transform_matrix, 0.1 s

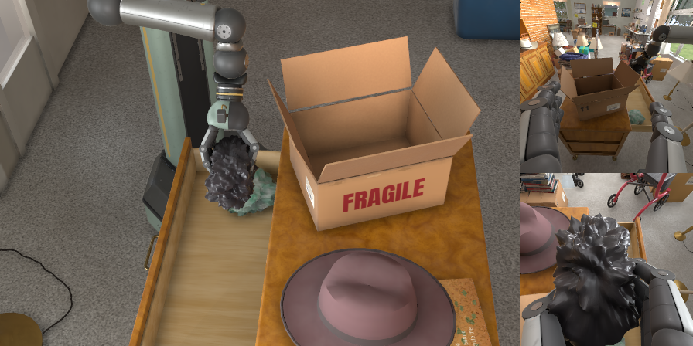R 721 -381 1056, 43 -46 -78, -67 -74 6, 54, tips 0 -50 144, 23 26 147, 0 21 147, -23 20 148. L 484 233 1265, 68 -68 -29, -71 -70 -2, 126, tips 0 76 145, 23 -74 147, 0 -74 147, -23 -74 147. Camera 1692 -969 2174, -58 40 -71, 62 79 -6
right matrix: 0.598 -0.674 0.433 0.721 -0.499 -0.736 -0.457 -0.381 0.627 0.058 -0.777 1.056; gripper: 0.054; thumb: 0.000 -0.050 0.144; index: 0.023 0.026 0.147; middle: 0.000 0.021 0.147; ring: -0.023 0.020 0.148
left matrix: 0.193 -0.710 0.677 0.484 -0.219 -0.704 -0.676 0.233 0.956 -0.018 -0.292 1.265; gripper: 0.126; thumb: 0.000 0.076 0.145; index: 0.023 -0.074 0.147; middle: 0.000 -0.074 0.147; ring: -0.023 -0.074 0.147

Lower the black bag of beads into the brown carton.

right matrix: 0.625 -0.622 0.472 0.724 -0.458 -0.782 -0.423 -0.357 0.632 0.048 -0.774 1.103; gripper: 0.039; thumb: 0.000 -0.026 0.142; index: 0.023 0.010 0.143; middle: 0.000 0.006 0.143; ring: -0.023 0.003 0.142
left matrix: 0.192 -0.710 0.678 0.484 -0.219 -0.704 -0.675 0.233 0.957 -0.019 -0.291 1.265
